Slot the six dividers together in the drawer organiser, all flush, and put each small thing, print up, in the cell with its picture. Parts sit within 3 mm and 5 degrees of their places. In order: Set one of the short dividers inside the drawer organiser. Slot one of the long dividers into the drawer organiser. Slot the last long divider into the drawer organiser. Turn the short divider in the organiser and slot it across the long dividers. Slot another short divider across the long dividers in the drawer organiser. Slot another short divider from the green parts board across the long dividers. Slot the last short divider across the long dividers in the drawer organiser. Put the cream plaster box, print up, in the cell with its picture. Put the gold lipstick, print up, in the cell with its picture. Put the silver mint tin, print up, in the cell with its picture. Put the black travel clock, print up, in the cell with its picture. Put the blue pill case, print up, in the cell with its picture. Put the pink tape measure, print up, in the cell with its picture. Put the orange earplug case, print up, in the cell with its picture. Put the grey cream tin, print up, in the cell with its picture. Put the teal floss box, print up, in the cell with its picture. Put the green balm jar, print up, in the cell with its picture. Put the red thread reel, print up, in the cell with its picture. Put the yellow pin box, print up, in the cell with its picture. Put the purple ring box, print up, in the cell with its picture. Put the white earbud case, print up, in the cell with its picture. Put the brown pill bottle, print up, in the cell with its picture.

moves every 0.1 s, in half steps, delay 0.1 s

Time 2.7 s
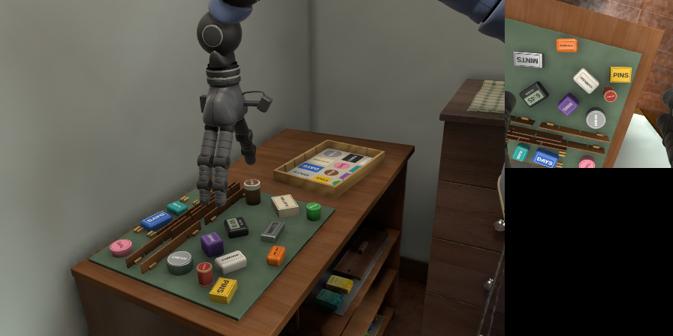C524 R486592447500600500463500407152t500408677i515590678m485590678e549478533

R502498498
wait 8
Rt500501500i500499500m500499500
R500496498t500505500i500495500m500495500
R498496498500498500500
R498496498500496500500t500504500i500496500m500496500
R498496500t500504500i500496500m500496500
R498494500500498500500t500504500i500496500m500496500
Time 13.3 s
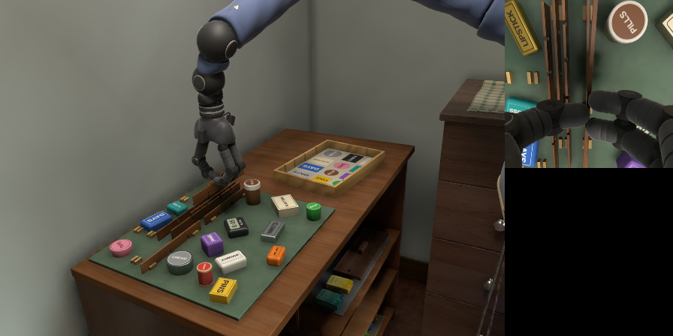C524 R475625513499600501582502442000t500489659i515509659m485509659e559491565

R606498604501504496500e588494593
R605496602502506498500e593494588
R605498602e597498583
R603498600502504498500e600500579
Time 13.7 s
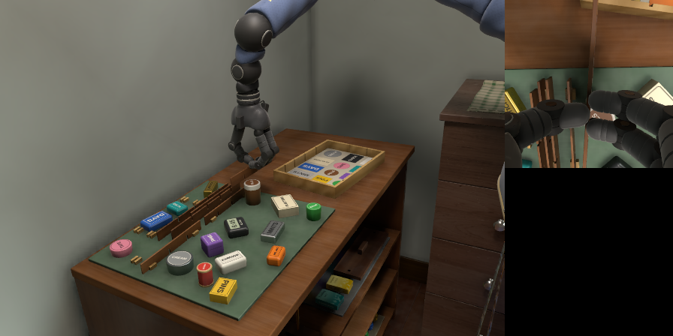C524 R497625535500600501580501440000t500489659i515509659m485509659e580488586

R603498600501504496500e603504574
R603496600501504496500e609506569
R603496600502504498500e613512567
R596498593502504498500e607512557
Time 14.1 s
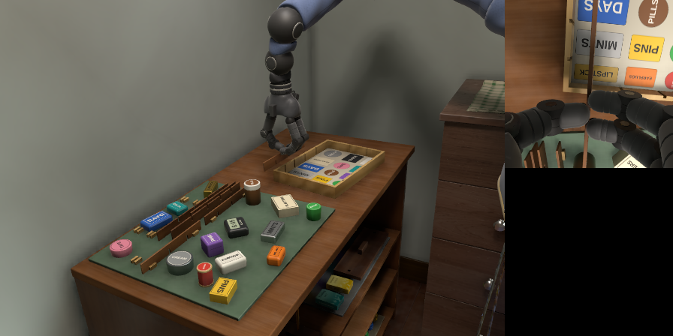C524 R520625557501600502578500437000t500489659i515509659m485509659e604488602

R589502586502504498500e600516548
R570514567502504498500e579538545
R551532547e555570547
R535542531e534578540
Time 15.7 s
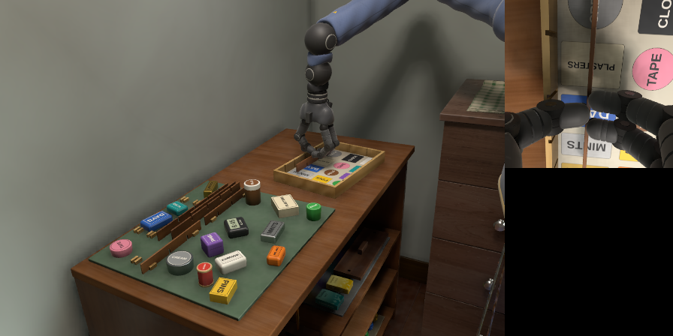C524 R542641580495600504576507435000t500489659i515509659m485509659e634513622

R503512495e505530507
R502506498e507524507
Re505518505
hold
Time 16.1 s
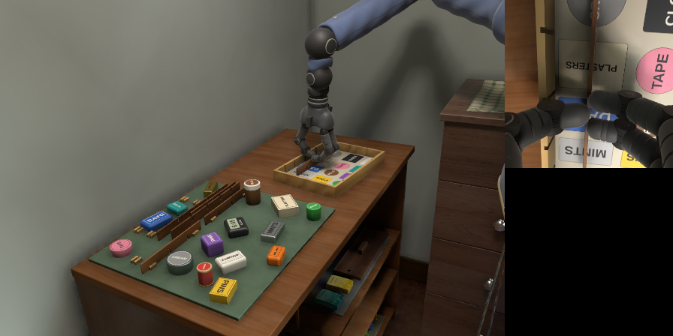C524 R542643580494600504576507436000t500489659i515509659m485509660e635518624

hold
hold
Rt500504497i500497499m500497498
Rt500500499i500499500m500499500
Rt500498500i500502500m500502500
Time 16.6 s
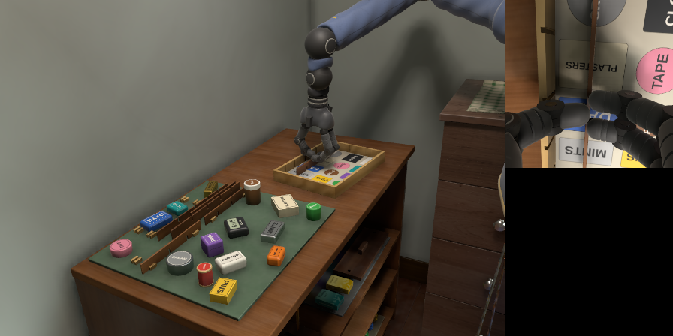C524 R542643580494600504576507436000t500489659i515509659m485509659e635519624

Rt500497500i500503500m500503500
hold
hold
R499490496
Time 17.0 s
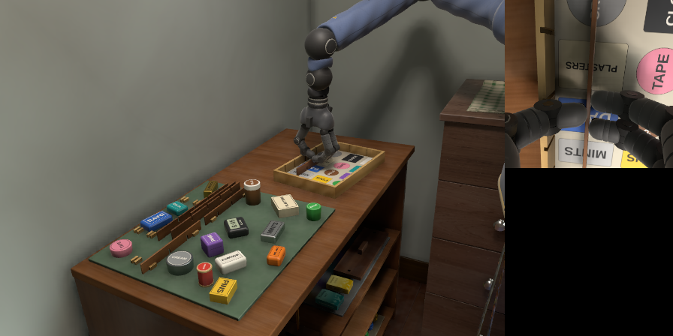C524 R542644580494600504576507436002t500486659i515511659m485511659e635519624

R497480494
R486462484m500501501
R467442468i500501501
R442440448498498498500e436462473
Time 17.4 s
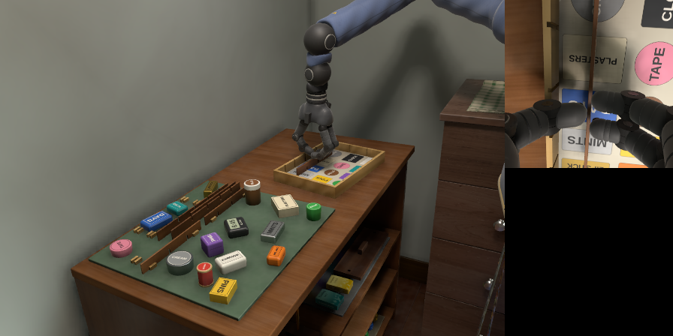C524 R540638578494600504576507435003t500486659i515512660m485512660e634517623

R419460429497496494500e400468462
R398480411497496494500e371476448
R387492399497496496500e360484437
R384496397497496496500e363492431
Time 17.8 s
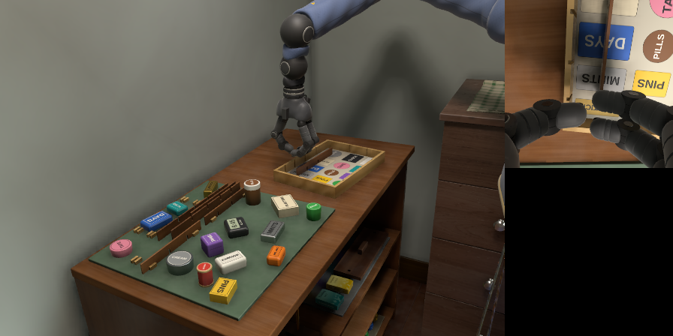C524 R521631562497600502578504437004t500486659i515512660m485512660e614510615

R386496397495494497500e370500426
R388496397495494497500e375504419
R384496395495496497500e376508411
R386498397495496497500e384512405
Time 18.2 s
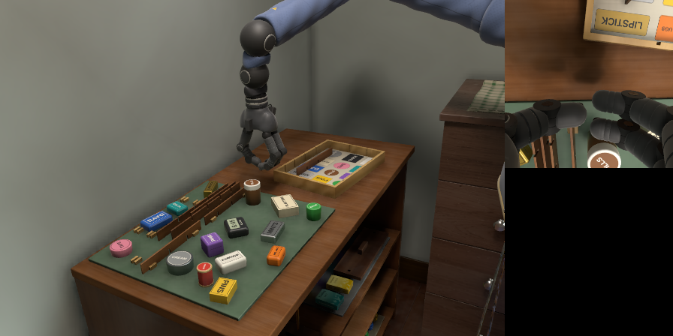C524 R497631541501600499580499440004t500486659i515512660m485512660e585508599

R384498395495494497500e389514399
R386496397497494496500e393516390
R386496397498496498500e396520381
R391498400498496498500e406524378
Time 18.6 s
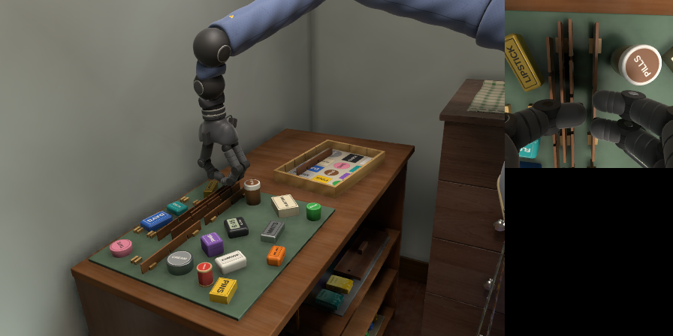C524 R472631519506600497582493443004t500486659i515512660m485512660e560509576

R393496404498496498500e411526369
R407502416498496498500e426528379
R426516432498496498500
R449522457
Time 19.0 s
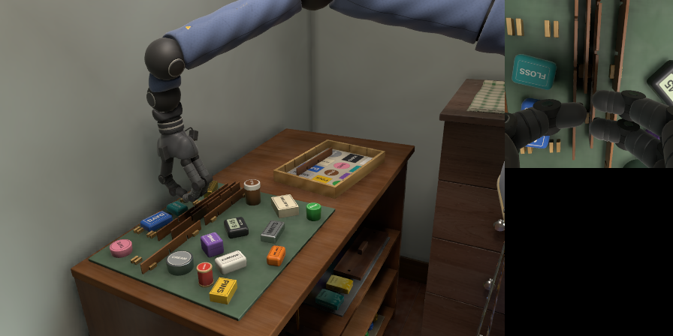C524 R450632500509599495584490446004t500486659i515512660m485512660e541513549

R475520477
R493514493
hold
hold
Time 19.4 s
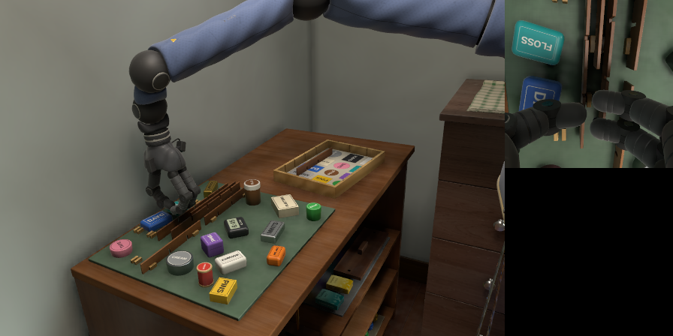C524 R445636495509599495584489447004t500486659i515512660m485512660e535518539

hold
R500508498
R498516500500500502500
R500524500
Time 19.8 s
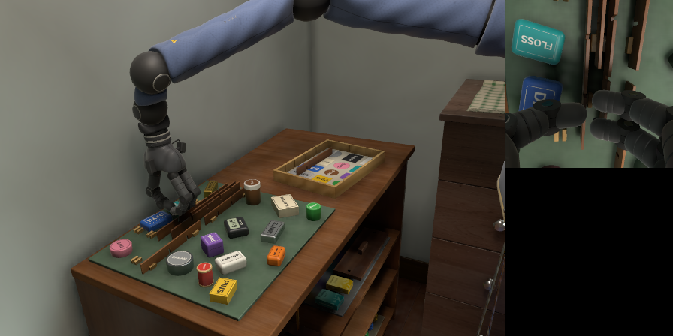C524 R445637495509599495584490447004t500486659i515512660m485512660e535519539

R502524500
R502522498
R500512498
R502504498
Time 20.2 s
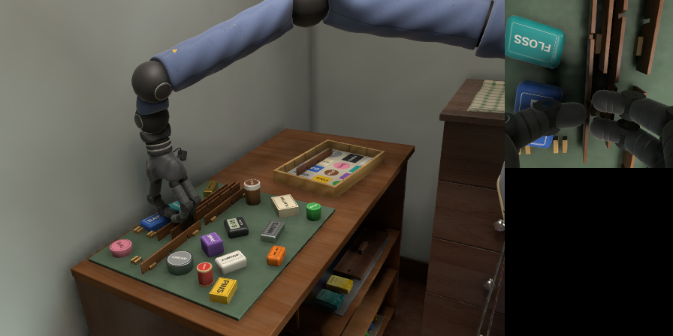C524 R444642496508600495584490447004t500486659i515512660m485512660e535522540

R502500498
hold
hold
Rt500504500i500495500m500495500
Rt500505500
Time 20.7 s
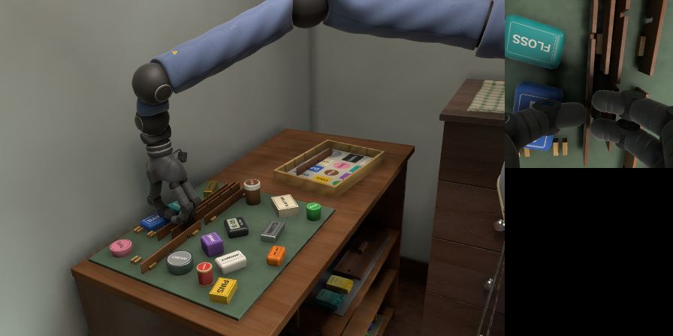C524 R444643496508600495584490447003t500486659i515512660m485512660e535523540

Rt500505500i500495500m500495500
Rt500501499i500499499m500499499
R502496498t500503497i500497497m500497497
R502490498t500507495i500495496m500494496
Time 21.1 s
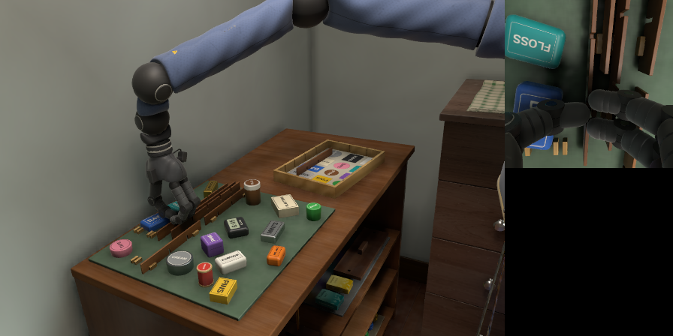C524 R444643496508600495584490447000t500489659i515509660m485509661e535523540

R502480498t500508494i500494496
R502454500t500508495m500494497
R504432501500502500500
R511422507500508500500
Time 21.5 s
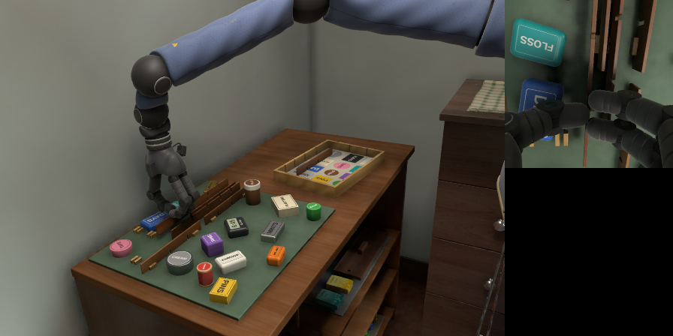C524 R444637496508600495584491447000t500489659i515509660m485509660e535520540

R524430515500518500500e524450525
R543452532500534500500e536456553
R561476546500548500500e549480586
R579492561500560500500e560504613
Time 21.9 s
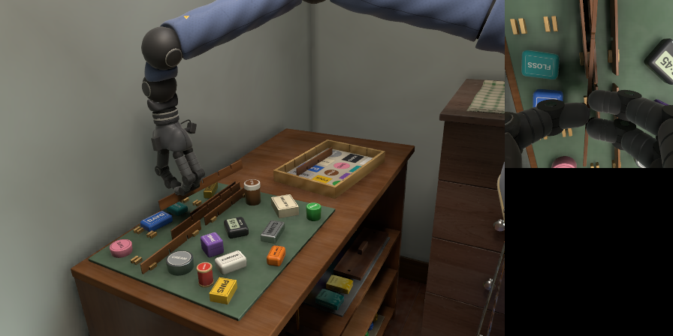C524 R451625501506600494573491432000t500489659i515509660m485509660e542510548

R591496570502570500500
R600498575502576500500
R604498576502582500500
R608496580502584500500e598524617
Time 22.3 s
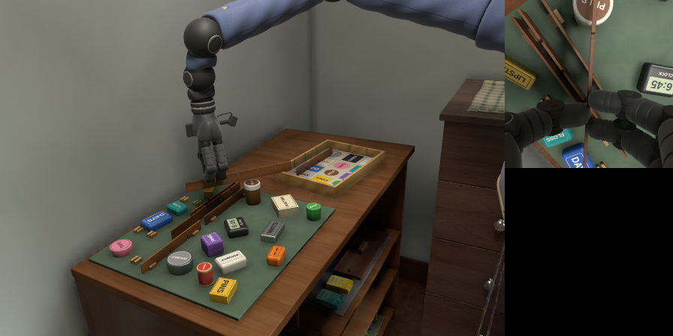C524 R470625516501600492529493405000t500489659i515509660m485509660e557511574

R613498583502588500500e605522610
R616498589502592498500e611500597
R613498587502590498500e610480579
R613496587502590498500e610466565
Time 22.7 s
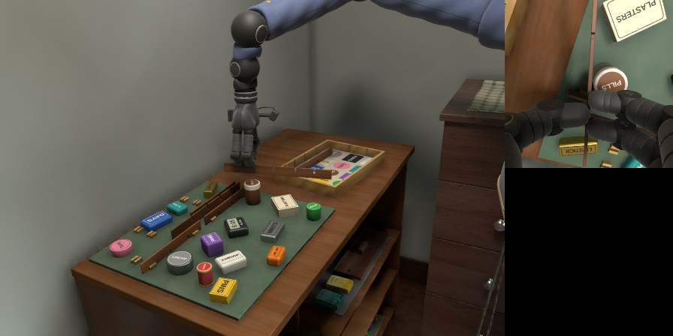C524 R494625534496600494466493406000t500489659i515509660m485509660e580514597

R617498586502592498500e617482566
R617496586501592496500e617508566
R616498589501592496500e618524564
R614498589501592496500e619526556
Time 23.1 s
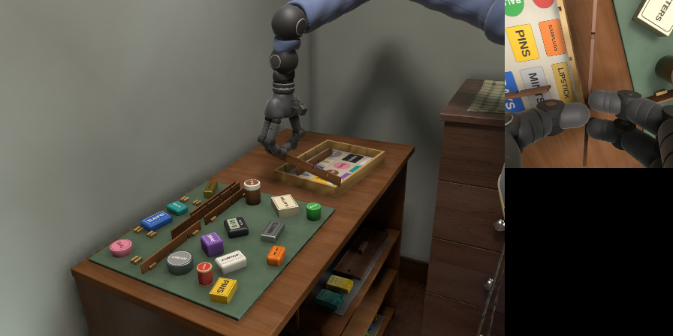C524 R518625553494600498415494448000t500489659i515509660m485509660e606510612

R613498587501592496500e622526549
R613496585501590496500e623530543
R611496585501590496500e624532537
R604498580501582496500e615516524
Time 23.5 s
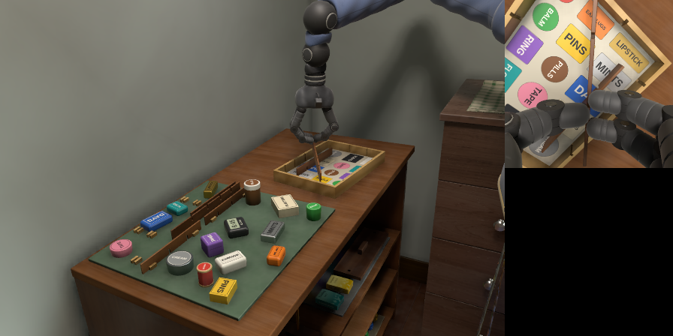C524 R542625572495600502401495512000t500489659i515509660m485509660e633515623

R593502572501574496500e603508516
R572514554501558496500e578516511
R554536541501544496500e554530510
R532542526502528498500
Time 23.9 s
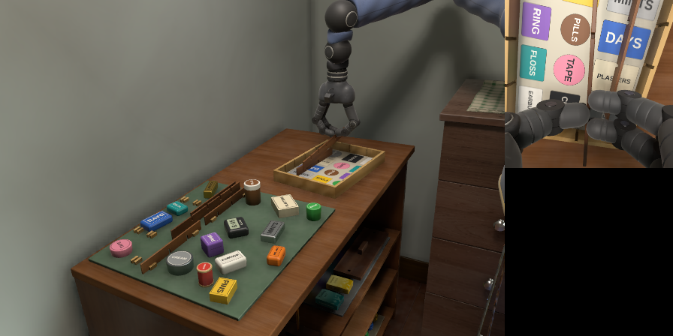C524 R560627585498600503418497557000t500489659i515509660m485509660e655519627

R516532512502514498500
R507516503
R502502500500502500500
R502496498
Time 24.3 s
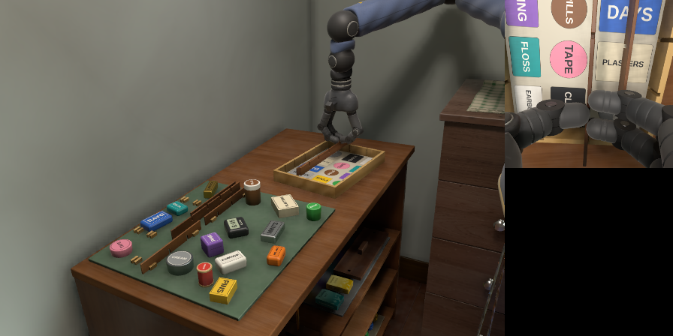C524 R564634588500600503424498565000t500489659i515509660m485509660e659523628

Rt500509494i500494497
hold
hold
hold
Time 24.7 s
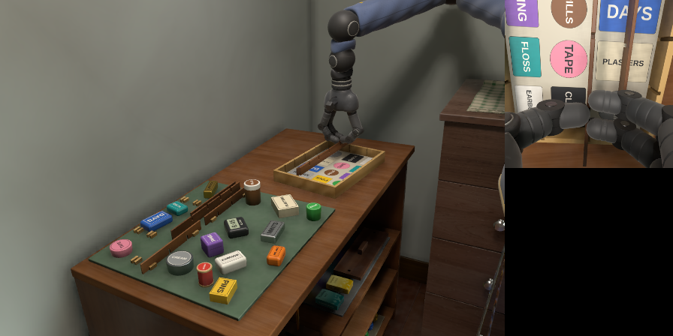C524 R564634588500600503424498566000t500489659i515509660m485509660e659523628

R499496496
hold
R500496498
R500496498
hold
R500498498
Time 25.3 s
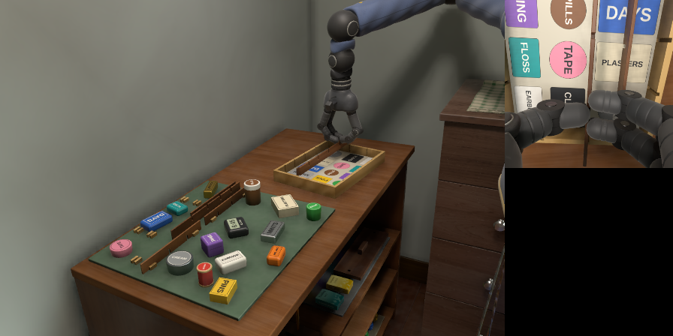C524 R563634588500600503424498565000t500489659i515509660m485509660e659523628

R498500500498500498500
R496502503495500497500
R496502501
R500502498
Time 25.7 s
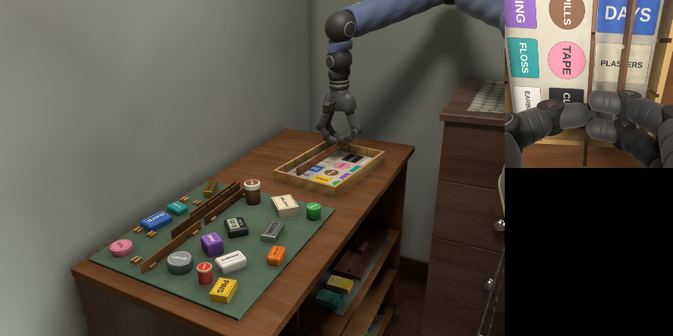C524 R563634589501600501424501565000t500489659i515509660m485509660e658523628

hold
R502500498500498500500
hold
R501498496
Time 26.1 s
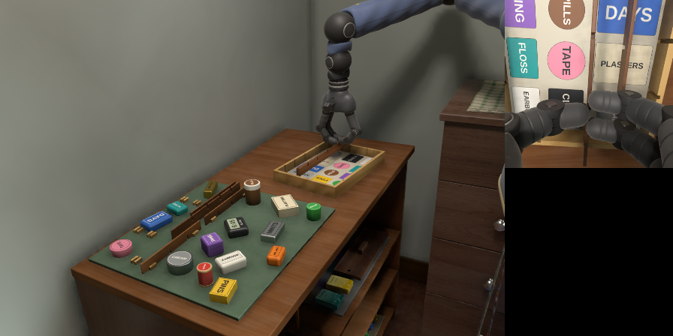C524 R563635589501600500424501565000t500489659i515509660m485509660e658523628

R501498496
hold
R500498498
R500500498
R497502496
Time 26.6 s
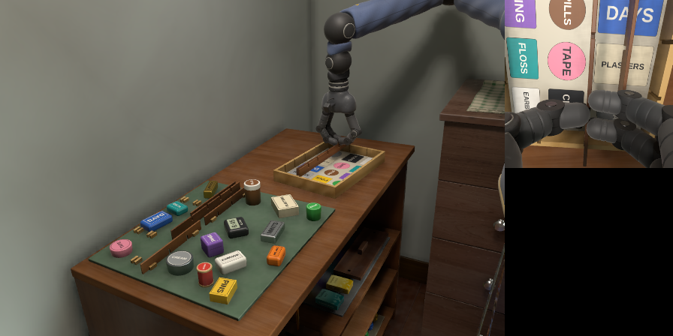C524 R563635589501600501424501565000t500489659i515509660m485509660e657524628

R497502496498500502500
hold
R502500498
hold
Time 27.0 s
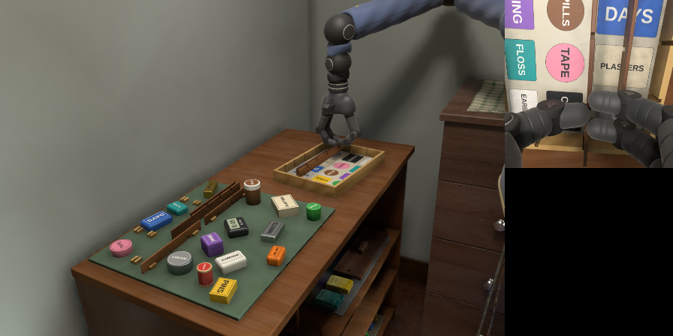C524 R562636589501600500424501565000t500489659i515509660m485509660e658524628

R501498496
R503496495
R503498495498502502500
hold
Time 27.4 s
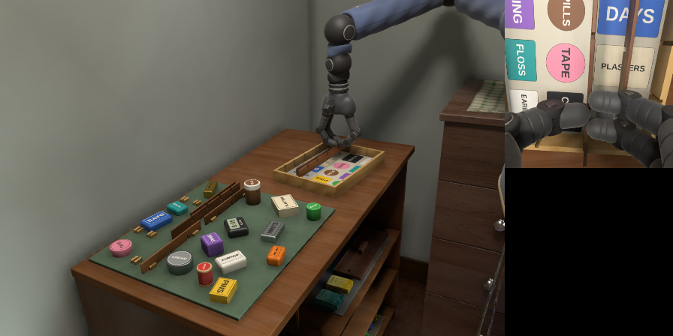C524 R562637588501600500424501565000t500489659i515509660m485509660e658524628

hold
hold
R500498498
R498498500500498500500
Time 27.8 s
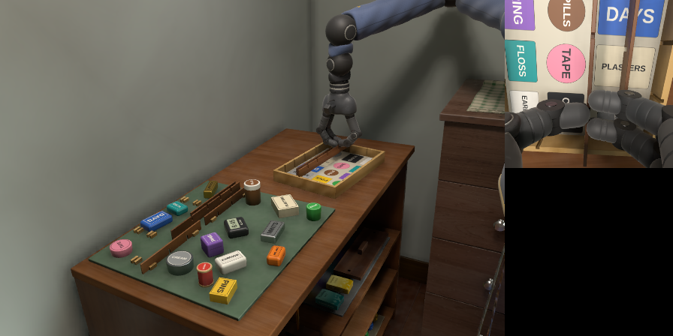C524 R563637588500600499424501565000t500489659i515509660m485509660e659525628

R498498500
R502500498
R504500497
hold
